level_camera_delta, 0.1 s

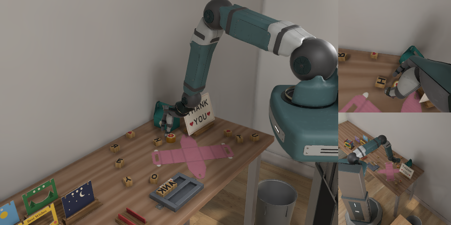R -44 745 1310, -33 94 -10, -27 1 96, 23, tips 15 20 124, 15 73 125, 6 43 74. Base. Camera 811, -1 45 89, 100 3 0

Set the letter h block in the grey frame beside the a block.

R500506501500501501501t500500500i500499500m499500500 B500500500
